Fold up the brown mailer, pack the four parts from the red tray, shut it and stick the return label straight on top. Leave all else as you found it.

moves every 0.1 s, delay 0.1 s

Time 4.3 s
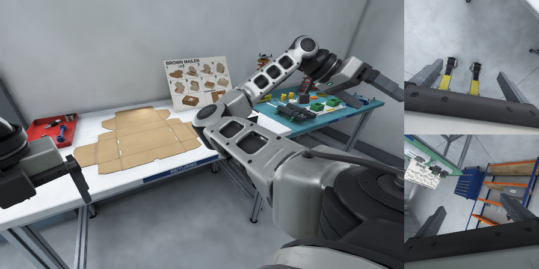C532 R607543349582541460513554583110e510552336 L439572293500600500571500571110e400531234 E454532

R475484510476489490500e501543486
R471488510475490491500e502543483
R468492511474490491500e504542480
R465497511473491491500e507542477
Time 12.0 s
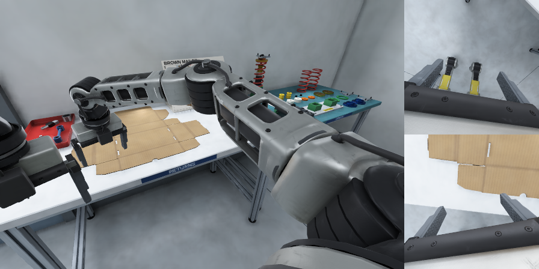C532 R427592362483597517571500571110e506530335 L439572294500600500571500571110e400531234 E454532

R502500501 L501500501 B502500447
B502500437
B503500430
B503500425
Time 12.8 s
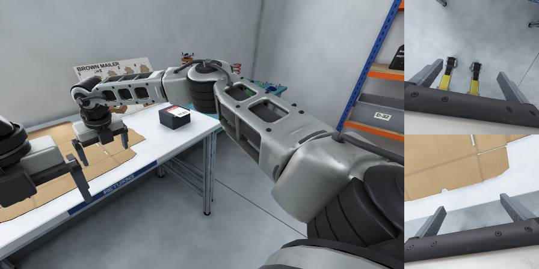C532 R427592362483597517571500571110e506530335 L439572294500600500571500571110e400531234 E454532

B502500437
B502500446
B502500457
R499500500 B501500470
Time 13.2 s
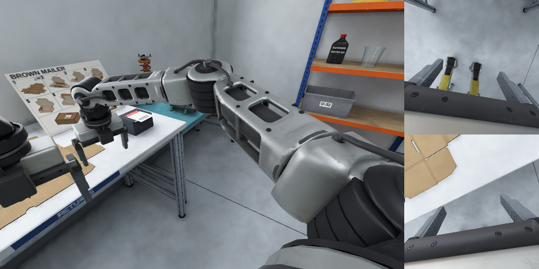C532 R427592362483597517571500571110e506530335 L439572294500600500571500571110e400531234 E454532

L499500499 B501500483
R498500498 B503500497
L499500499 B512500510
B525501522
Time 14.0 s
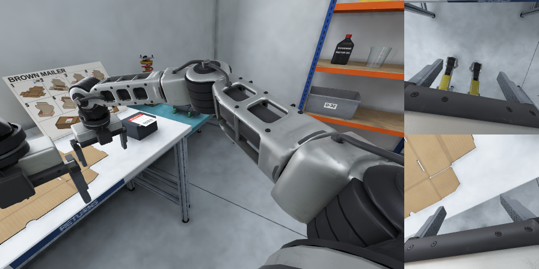C532 R427592361483597517571500571110e506530335 L438572293500600500571500571110e400531234 E454532

L499500499 B561503550
R499500500 B557502547
B550502541
L501500500 B539501532
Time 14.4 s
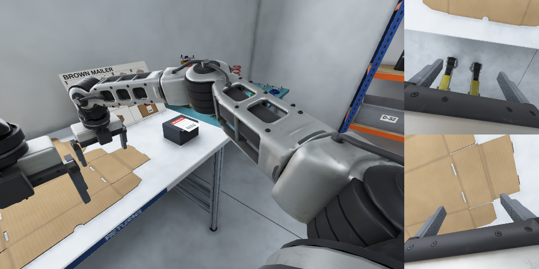C532 R427592361483597517571500571110e506530335 L438572293500600500571500571110e400531233 E454532

R502499500 B526501522
L502499500 B512500511
hold
hold
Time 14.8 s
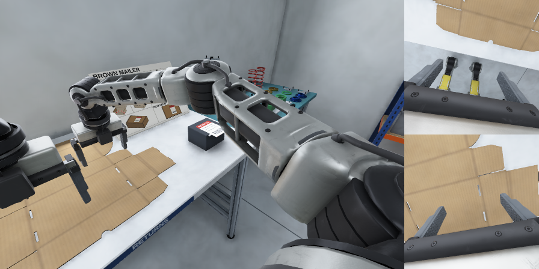C532 R427592361483597517571500571110e506530335 L438572293500600500571500571110e401531234 E454532

hold
hold
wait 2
E505502
E526508
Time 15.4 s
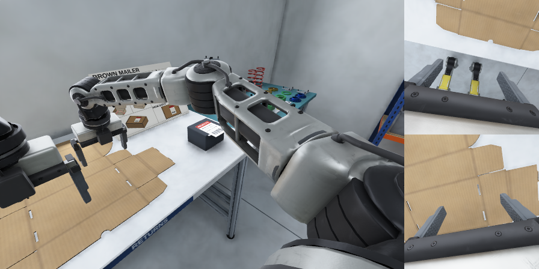C532 R427592362483597517571500571110e506530335 L438572293500600500571500571110e400531234 E454532

E558517
E592527
E617535
E627538
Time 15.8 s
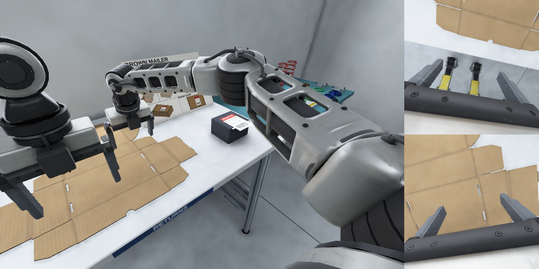C535 R454591373486597520583500556110e526529332 L452571304500600500583500556110e403529253 E465535

E620536
E596528
E560517
hold
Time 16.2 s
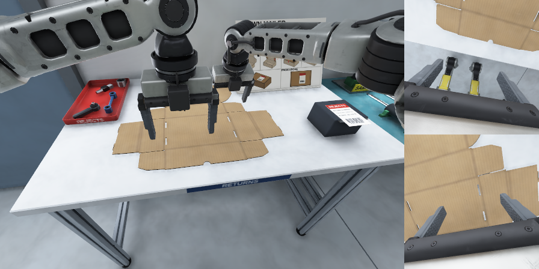C544 R531587378498597524600500508110e574525307 L496568319500600500600500509110e428526298 E494544

hold
hold
hold
hold
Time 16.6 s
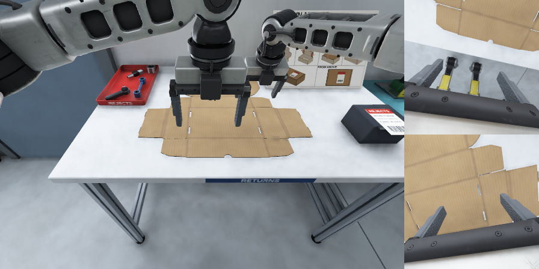C546 R546587375500597524600500498110e582525299 L505567319500600500600500498110e436525305 E500545

hold
R500502500500500500460 L497508518502492497460
R500505500500500500460 L494516536505483494460
R500507500500500500463 L491520544505479493460
R500506499 L492519544506480493475
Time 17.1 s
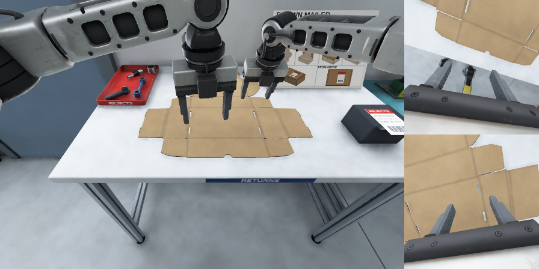C546 R546588375500597524600500498070e582525299 L504571329505600504599494514070e434528305 E500545

R500505499 L492519544506480493500
R500505500 L492519544506480493500
R500506500 L492519544506479493500e498509500
R500506500 L493518544506479493500
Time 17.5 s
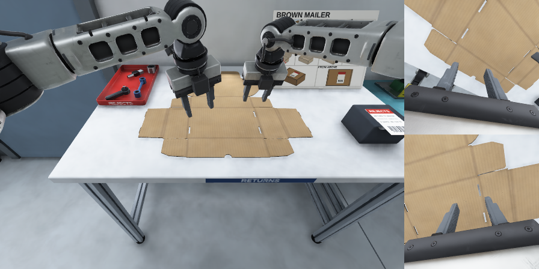C546 R546590374500597524600500498053e582526299 L501579347512598515589483541052e431534305 E500545

R499506499 L493518544506480493500
R499506499 L492519544506480493500
R500506499 L492519544507479493500
R501505500 L494517541506481493500
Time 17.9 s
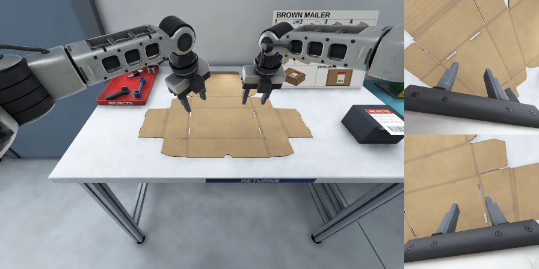C546 R546593374500597524600500498053e582528299 L497588366516595526571471564052e433538305 E500545

L496511526504488495500
L499504510
hold
hold
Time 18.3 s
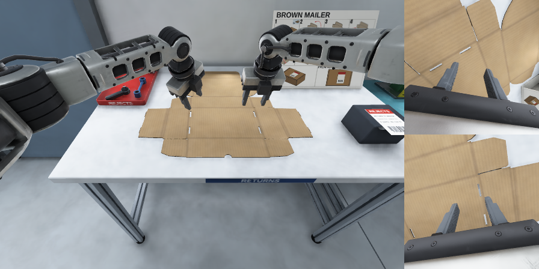C546 R546594374500597524600500498053e582528299 L496591375517593533559464572052e436542306 E500545

hold
hold
L501499499
hold
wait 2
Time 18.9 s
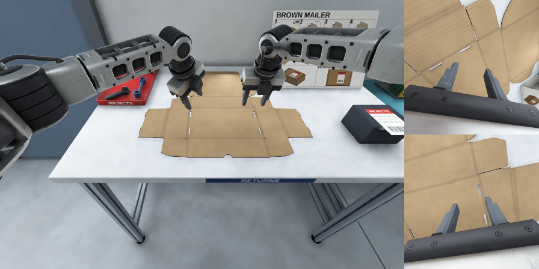C546 R546594374500597524600500498053e582528299 L496591375517593533559464572052e436542306 E500545

R498519500 L498519500
R496537500 L496536500e498514498
R496539500 L496539500
R498526499 L498526500
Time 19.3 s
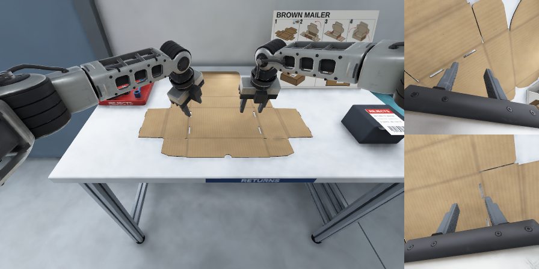C546 R545604374500597524600500498053e581532300 L495600375517593533559464572052e436545305 E500545

R498513496 L498514495
R496505491 L496505491500499500500
R491503479499500500500 L491504479496495498500
R486503467498500500500 L487504467492491496500
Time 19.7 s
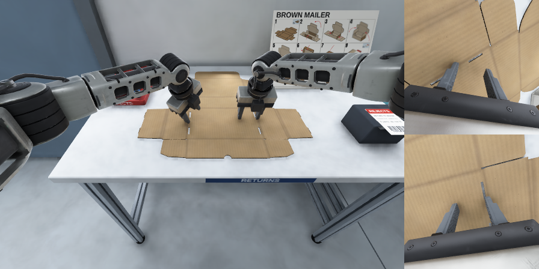C546 R544608372501597525600500498053e581535300 L494605373517593533558463573052e434548304 E500545

R484503461497500500500 L484504461491490495500
R484503460496500500500 L484504461491490495500
R484503460 L484504461491490495500e468502487
R484503460497500500500 L484504460491491495500e469501486
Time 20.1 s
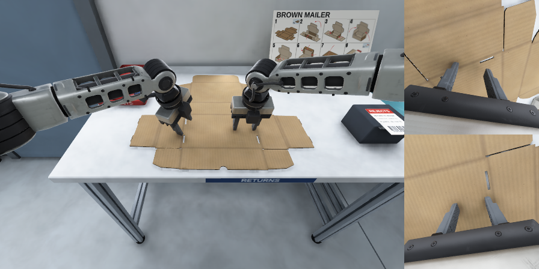C546 R537608356501598522600500498052e586531298 L487605357519595525545469584052e421550301 E500545

R484503461496499500500 L484504460491491496500e471503485
R484503461496499500500 L484505460491490496500e472503484
R484503461497500500500 L484505460490490496500
R484503460497500500500e499494500 L484505460490491497500
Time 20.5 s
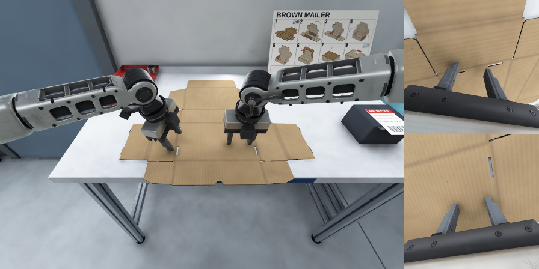C546 R530608340500598520600500498052e589529297 L480606341522596517531477592051e408550295 E500545

R484503460496500500500 L484505460491491497500
R484503461 L483505460491490497500
R483503460497500500500 L483505459490490497500
R485503463497500500500 L485505463491491498500
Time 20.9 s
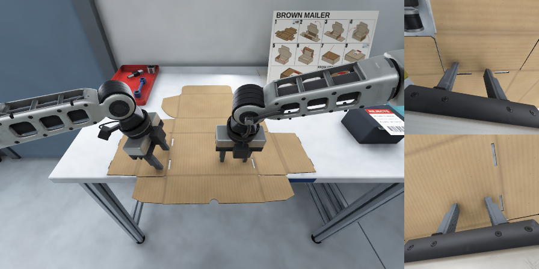C546 R523608324500599516600500498053e588527297 L473607325525597508517488598052e398551287 E500545

R490503477 L491504476494495499500
hold
hold
L500502499500500500500
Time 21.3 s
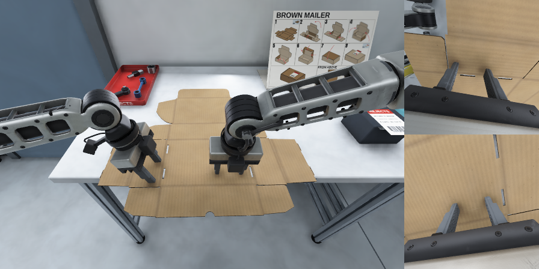C546 R520608316500599515600500498052e586527298 L470608317526597503510495599052e392551282 E500545

hold
hold
R495503494 L495502496
R491503489500501500500 L491502492500501500500
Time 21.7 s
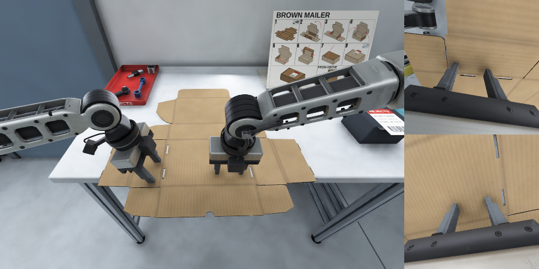C546 R520608316500599514600500498052e586527298 L470608317526596503510494599052e392551282 E500545

R489503487499502500500 L489503490500502500500
R489503488 L489502491500502500500
R493503493 L493502494
R497502496500500500500
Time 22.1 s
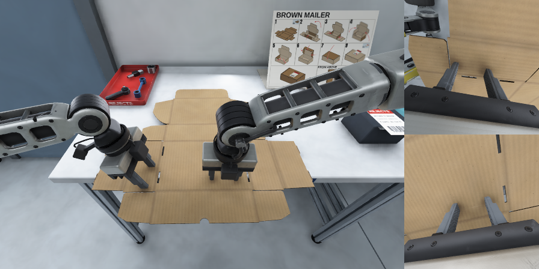C546 R516609311501599514600500496052e582527299 L466608313527596502512495599052e388551278 E500545

hold
hold
R499496500 L497486505497497499500
R499490499 L493472512494493497500
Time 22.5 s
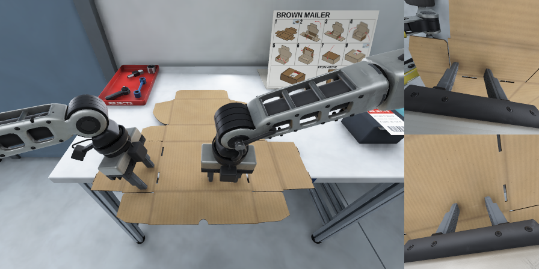C546 R515608311501599514600500495052e582527299 L465608313526596501512495599052e388551277 E500545

R500487498499500500500 L490474522490487493500
R500489495498500500500 L487487527486483490500
R499494491497499500500 L486494531484481489500e502499503
R499499487497499500500 L485495531484480489500
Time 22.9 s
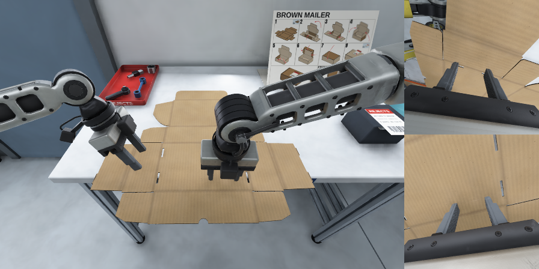C546 R515604309501599512600500496053e583525299 L461599322537592492492512599052e387548277 E500545

R500501486497499500500e499498500 L485495531484480490500
R500502486497499500500 L486496530484480490500
R499502486497499500500 L486495530484480490500
R499502485496499500500 L485495530484480489500
